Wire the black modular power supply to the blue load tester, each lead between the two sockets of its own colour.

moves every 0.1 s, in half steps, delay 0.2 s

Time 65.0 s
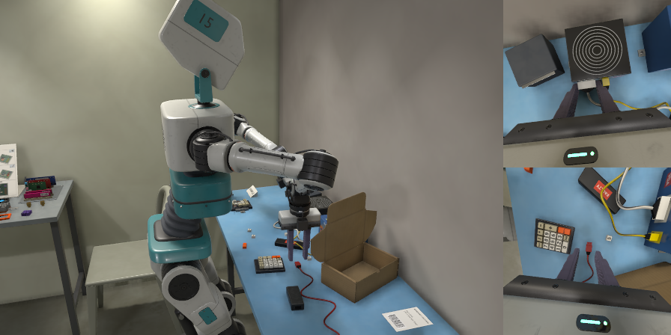C519 R534688552499600506599500517039e537585483 L547688651535593510524501403043e478607701

L500500500500500500500
hold
hold
hold
L498500501500500500510
L498500501500500500508
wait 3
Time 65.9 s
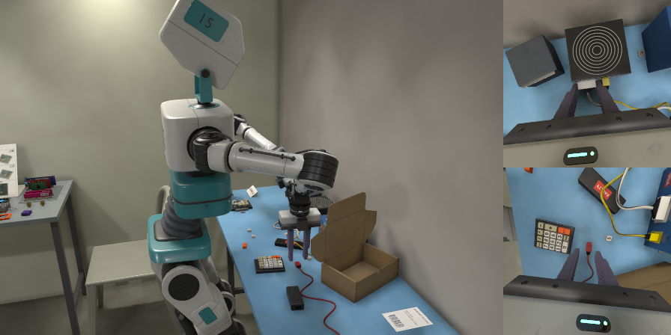C519 R534688552499600506599500517039e537585483 L547688651536593510524501403043e478607701

hold
R500504500 L499496498
R503514501502496499500 L492484495499500503500
R504522502502492499500 L485470495
R504526502502492499500 L482456502
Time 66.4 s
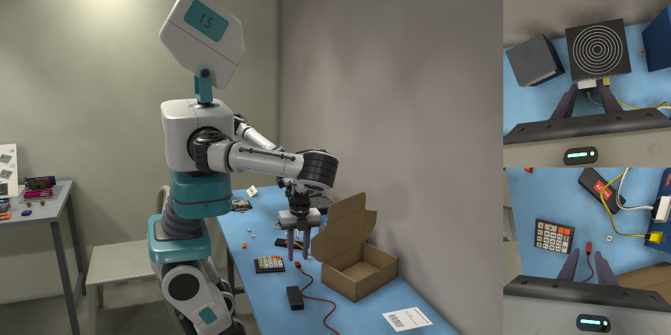C519 R534689552499600506599500517039e537585483 L547688651535593510524501403051e478606702

R502528503503494501500 L483444511
R501526502 L481432526
R501520502500500500461 L478426540501500497500
R500510500 L474424552
R500502500 L473426558501500497540
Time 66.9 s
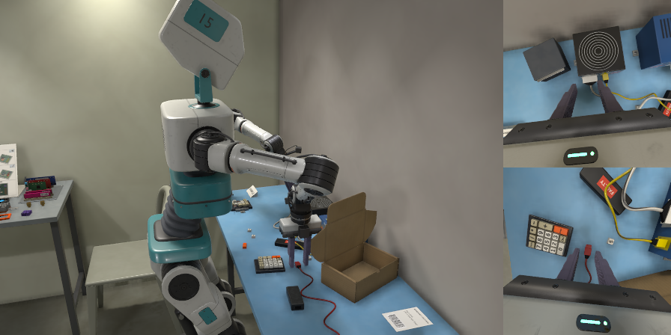C519 R535696553498600507598500522039e538589484 L542673654535593510524501403051e471598708

L474428562501500494540
L470434567501502494540
L465446575501502494540
L464458581501500494540
L464472581501500494537
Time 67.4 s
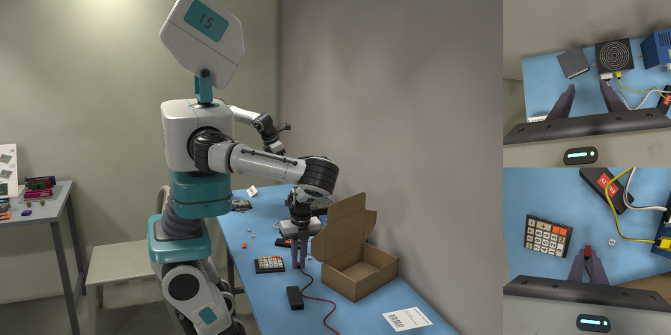C519 R535697553498600507598500522015e538590484 L534653671540591510523500403083e448589715

L466482577
L473492561501500497500
L481498541
L491500520
hold
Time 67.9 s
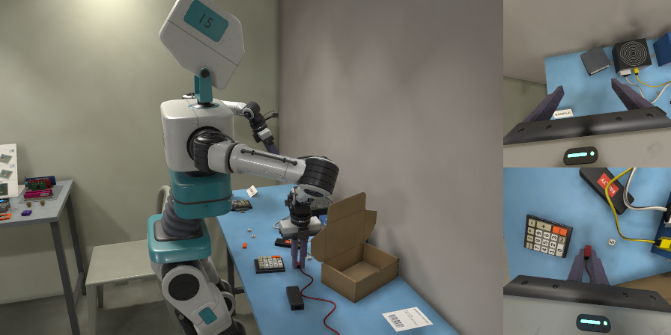C519 R535697553498600507598500522015e538590484 L525648690544589510523500403128e426584714

L501500502502500499500
hold
hold
R500482500
R501462502
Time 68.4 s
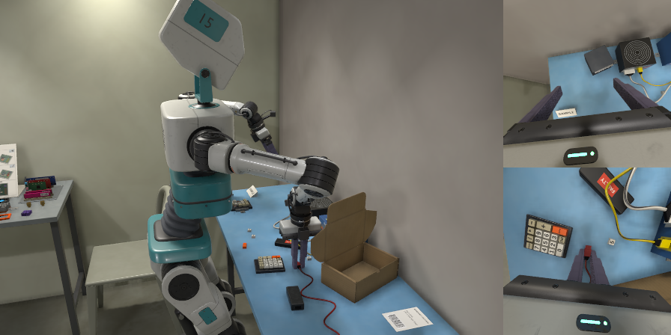C519 R535696553498600507598500522015e538590484 L525648692544589511523500403128e426584714

R495448515
R487444535497500499500e516470528
R479448564496500500500e529472563
R473458584496502500500e535486591
R467464593496502500500e532490605
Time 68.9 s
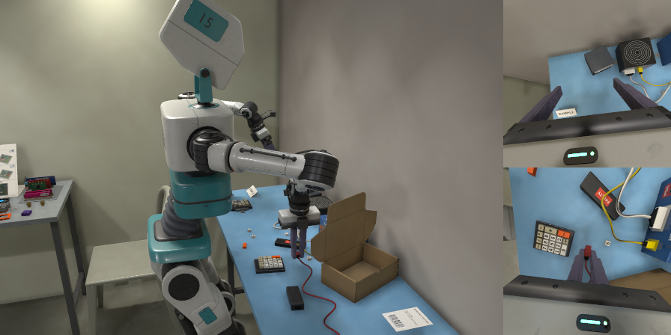C519 R533685558499600506598500522015e541583490 L525647692544589511523500403128e426584714

R468464594496502500500
R470462593496502500500
R471462595497504499500
R475458595497506499500
R482452590498510497500
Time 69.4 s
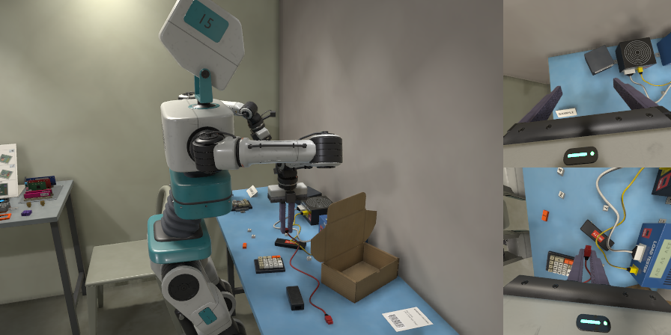C519 R525675583499600501598501520015e547580518 L525648692544589511523500403128e426584714

R494442587500518496500
R508436578502524496500
R526434555505528497500
R541438530508532495500
R546450513508536495500
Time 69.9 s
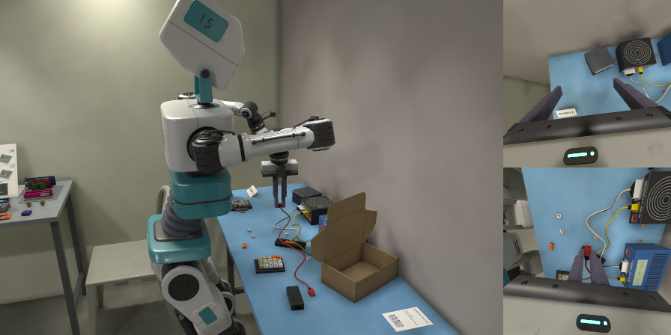C519 R524659606501600500600499504015e545574537 L525648692544589511523500403128e426584714

R544464502507536496500
R541482497505536497500e501484480
R536496493504536500500e501488483
R531508492504536500500e501496487
R526518493503536498500e503510491
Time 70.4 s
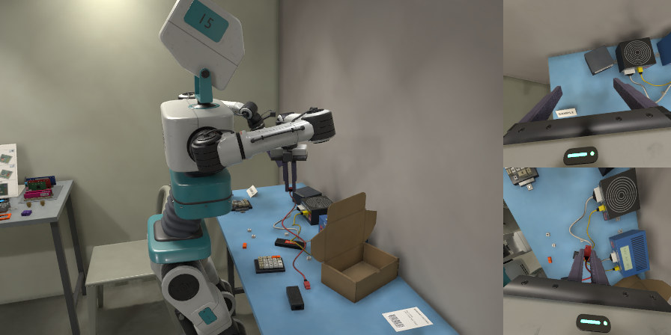C519 R534650608506600505596496474015e545569533 L525648692544589511523500403128e426584714

R523526492502536499500e505516492
R521532491503536501500e503514493
R518540491501536502500
R517544489501536502500
R514546489501536502500
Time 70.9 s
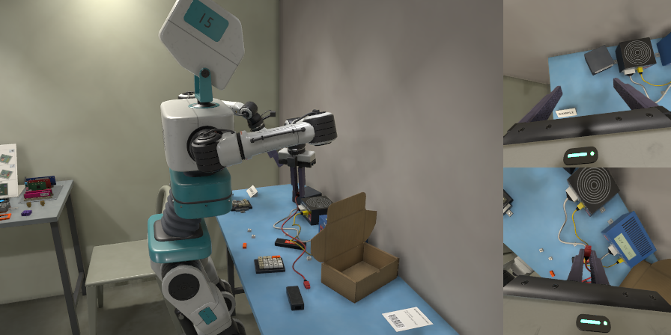C519 R542656606508600505580497440015e546572530 L525648692544589511523500403128e426584714

R514550489501536502500
R514552489501536502500
R512552490501538502500
R512552490500538500500
R514552489500536500500
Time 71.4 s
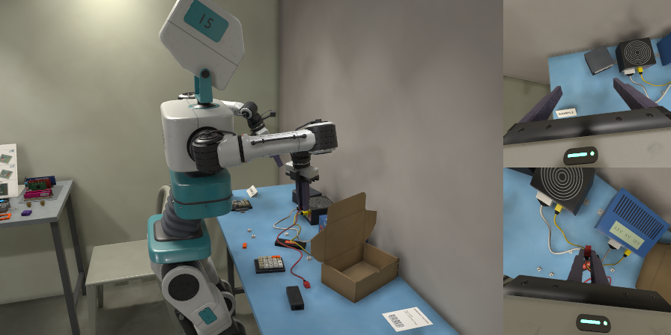C519 R546669603507600503555499416015e547580529 L525648692544589511523500403128e426584714

R515552490501532502500
R516550492501528502500
R519546497500518500500
R521540503500508500500
R526526507
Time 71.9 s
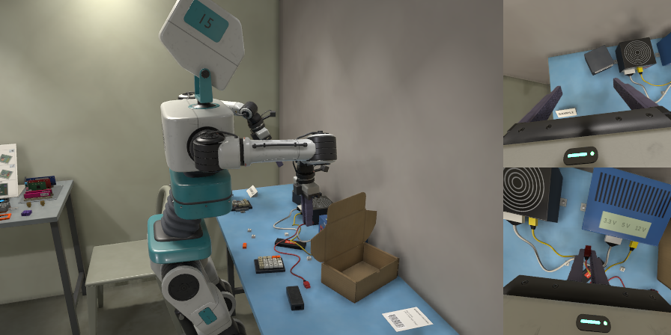C519 R550683600506600501527500404015e547588530 L525648692544589511523500403128e426584714

R528516506502502499500
R518506505
R507502503
hold
hold
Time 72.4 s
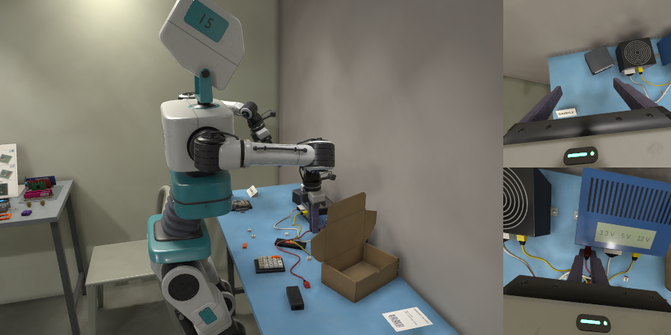C519 R555689602507600502524500403015e546591532 L525648692544589511523500403128e426584714

hold
R503498501
R504498502
R505498504
R507500503497500499500
R508500502
R509500503500500500500
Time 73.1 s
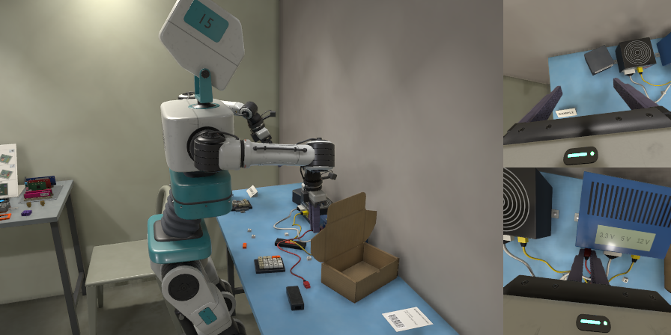C519 R557689602507600502525500403015e546591533 L525648692544589511523500403128e426584714

R512498504
R517498504
R520498506501500494500
R524498508503500493500
R528498510505500492500
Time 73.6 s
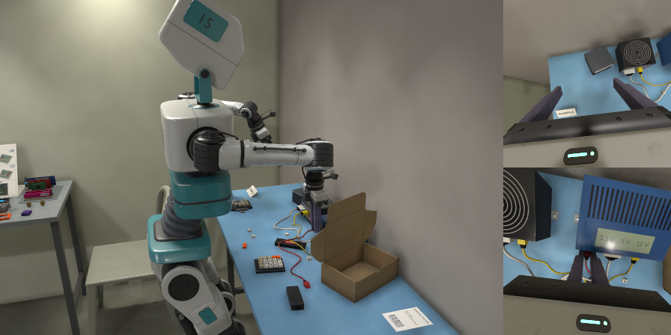C519 R557689602505600500525499403015e546592534 L525647692544589511523500403128e426584714

R528498510505500492500
R527498509
R533496510503498491500
R536496512 L503502501
R542496513504498488500
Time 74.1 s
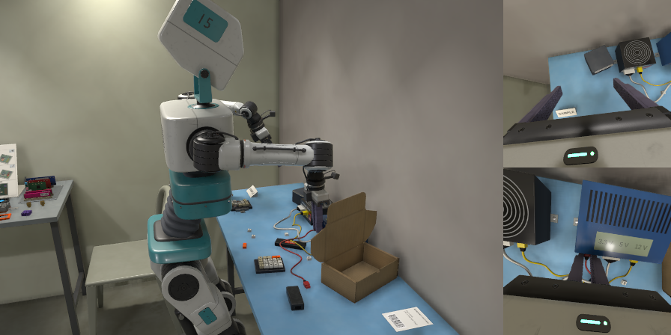C519 R559689603507600500524499403015e546592534 L524647692544589511523500403128e426584714

R548496514506500487500
R553496516
R557494518507498486500
R562494519
R504504502500500500500
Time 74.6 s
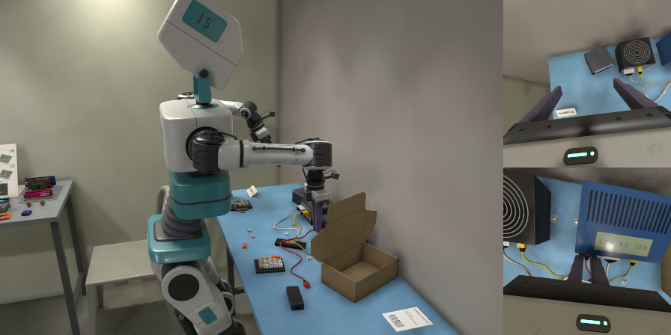C519 R559689603507600500524498403015e545592535 L524647692545589511523500403128e426584714

hold
R504504502
hold
hold
hold
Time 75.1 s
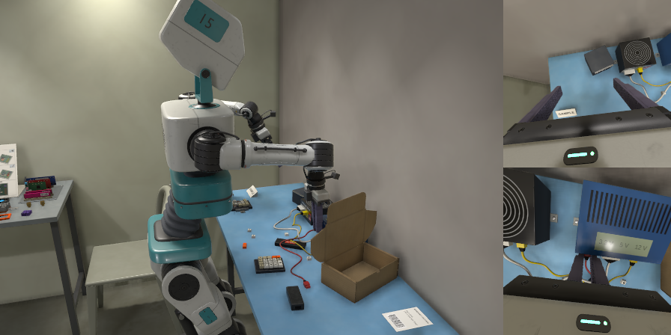C519 R559689603506600499525498403015e546592535 L525647692544589511523500403128e426584714

R498504501
R493504500
R492504498
hold
hold
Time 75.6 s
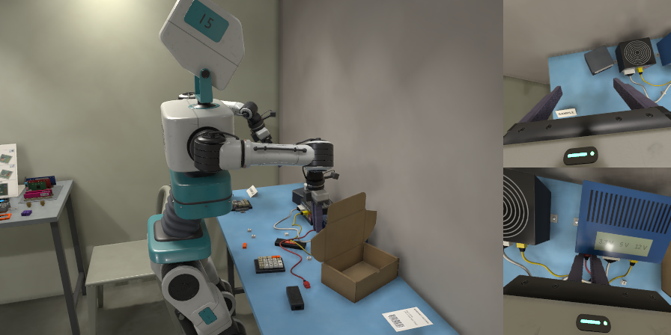C519 R559689603508600500525498403015e546592534 L525648692544589511523500403128e426584714

R500500500500500500500
hold
hold
hold
R500500500500500500511
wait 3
R497494499
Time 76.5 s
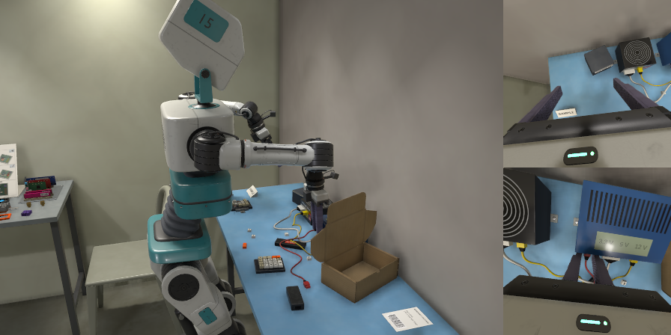C519 R559689603508600500525498403026e546592534 L525647692544589511523500403128e426584714

R492478498499500503500
R487464494498504504512
R485456484494512499500
R480456473492520495500
R476468463490526492500
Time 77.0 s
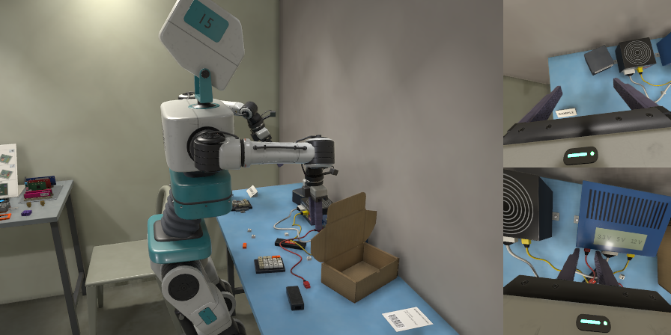C519 R556682601507600498521496402038e546588532 L525648692544589511523500403128e426584714

R472482456489532490500
R471488455489534490500
R472490454489534490500
R472492449491534489500
R471494447491534489500
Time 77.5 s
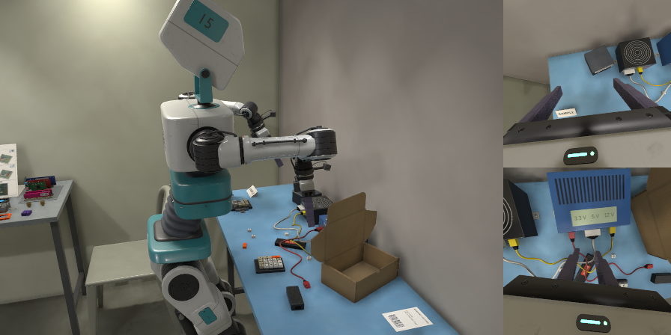C519 R549676590514598486491487401038e547581530 L525648692544589511523500403128e426584714

R469498444493536490500
R468502440496536491500
R468506435499536491500
R468510432500536493500
R468516428504536495500e501498450
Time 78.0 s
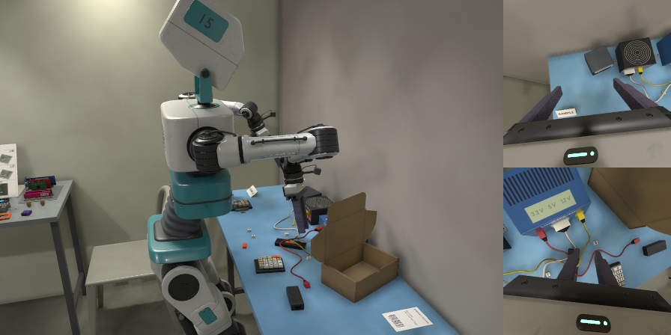C519 R540676574517596477458486410038e547580524 L525648692544589511523500403128e426584714

R468518425505536497500e498500442
R471518426505538497500e495510437
R478516429502538496500e493516438
R485512433498536494500e492514448
R492510436496536493500e492522451
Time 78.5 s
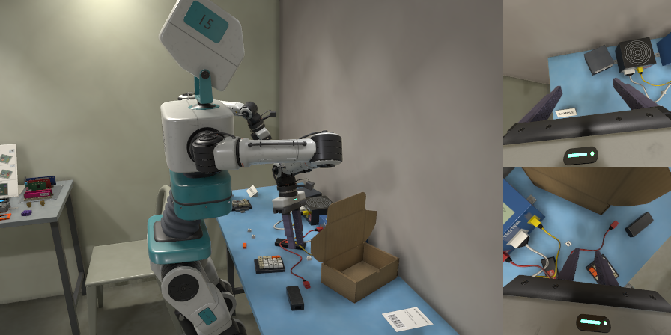C519 R533680554513596475430491429038e546581508 L525647692544589511523500403128e426585714

R500504441492534491500e490528454
R507498448491534489500e488532460
R513498454488532489500e481570455
R518502458487530487500e467610450
R518514458489526486500e457614456
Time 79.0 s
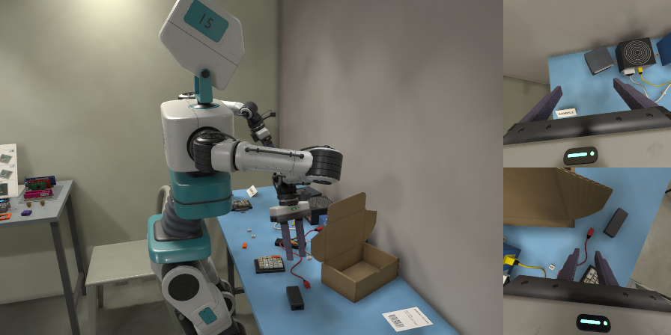C519 R533681539512593465410495456038e542592495 L525648692544589511523500403128e426584714

R514524460490520488500e462584470
R510532472493512493500e477544484
R506530484
R503516493499502498500
hold
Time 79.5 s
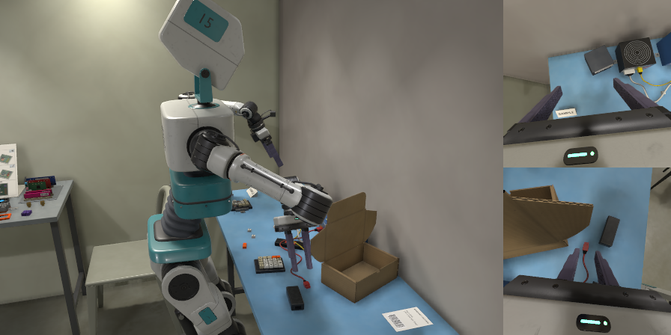C519 R536687530513589456404500471038e535610487 L525648692544589511523500403128e426584714

hold
hold
hold
Re488522496
Re479538490
Re476540492
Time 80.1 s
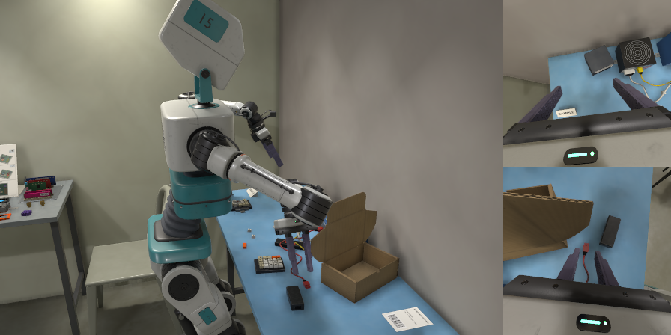C519 R536688530513589456404500472038e534612487 L525648692544589511523500403128e426584714

Re477536494
hold
hold
hold
R500502500
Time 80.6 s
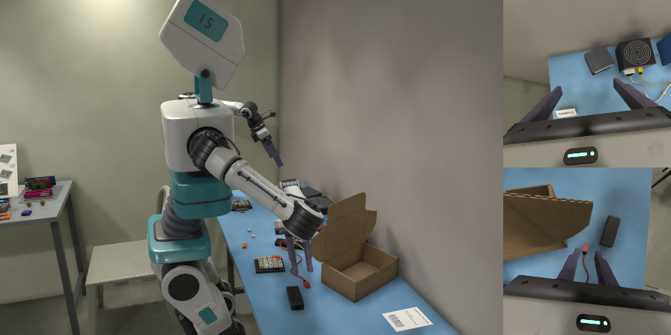C519 R536688530513589456404500472038e529619485 L525648692544589511523500403128e426584714

R504510495499502498500
R510520489497506499500
R510526489497506499500
R506526491500504500500
R503522493500502500500
R503520493
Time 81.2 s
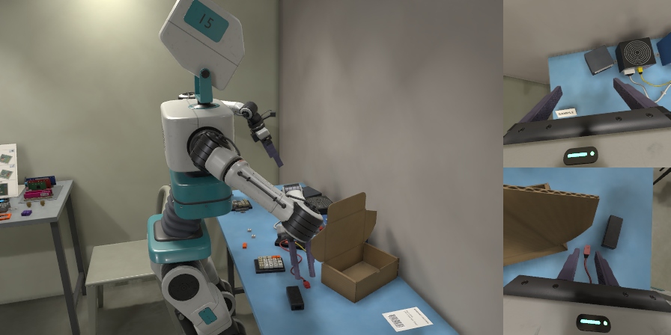C519 R538693528512588455403500475038e528620485 L525648692544589511523500403128e426584714

hold
R500504500
hold
R500500500500500500462
hold
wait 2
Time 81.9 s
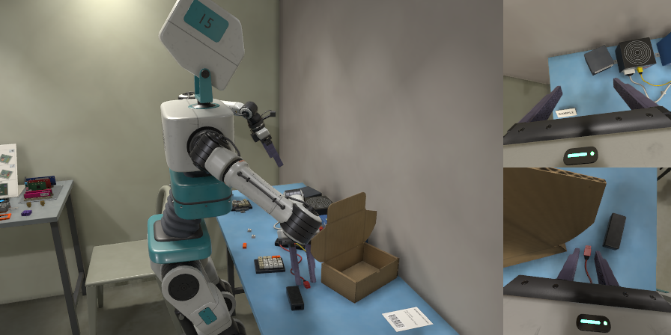C519 R538696527511588454403500476038e528621485 L525648692544589511523500403128e426584714

hold
hold
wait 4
R499482506
R495462515500498500500
R490446528502492503500
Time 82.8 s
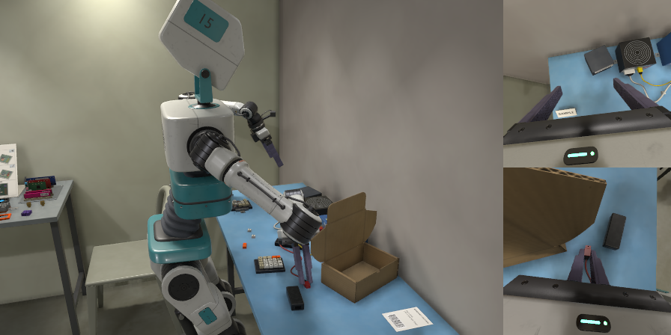C519 R538695527511588454403500476015e528621485 L525648692544589511523500403128e426584714

R483440540501486509500
R475444550503476515500e527484535
R470452557505470516500e532476541
R469456558506466517500e531474544
R469458558506466517500e533466548
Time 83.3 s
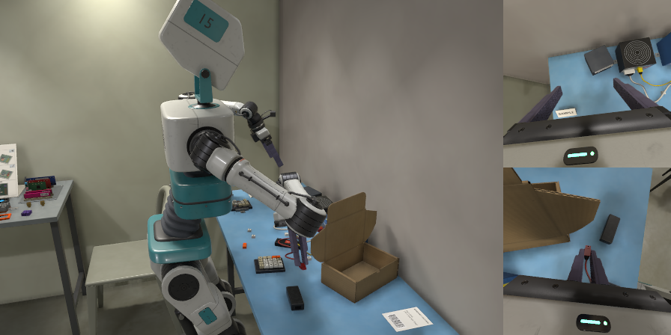C519 R534681538511590458408494462015e534616492 L525648692544589511523500403128e426584714

R469458558505466516500e535454551
R469458558505466516500e535444554
R471458559507466515500e531438551
R473458558509466513500e525434550
R473458558509466513500e522430548
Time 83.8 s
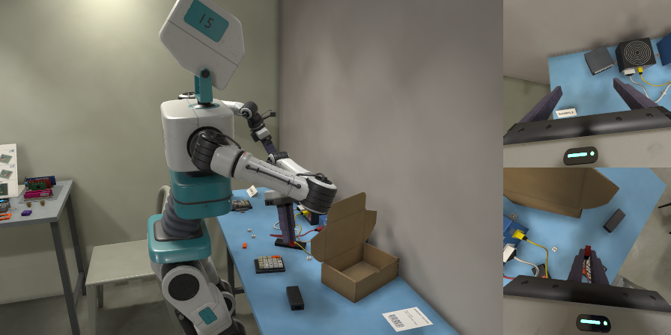C519 R526670552511593466424485437015e542607503 L525647692544589511523500403128e426584714

R477458556508466512500e516428547
R480460554508464509500e512426540
R482460552510464508500e506440532
R485462550512464507500
R489462550510464505500
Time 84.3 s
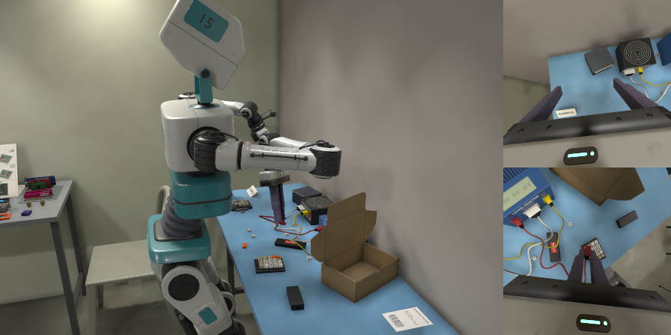C519 R519658569511597477454484413015e547585519 L525648692544589511523500403128e426585714

R495466548511464502500
R499464546512464500500
R502466544513464499500
R506468542512466497500
R510472541513466494500
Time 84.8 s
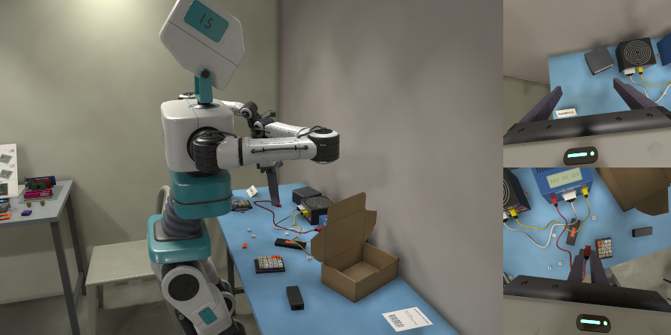C519 R517648582514599491487493401015e547580523 L525648692544589511523500403128e426584714

R514476541513466491500
R519484547512466490500
R524496556511468488500
R532520568511472483500
R539544575509478480500
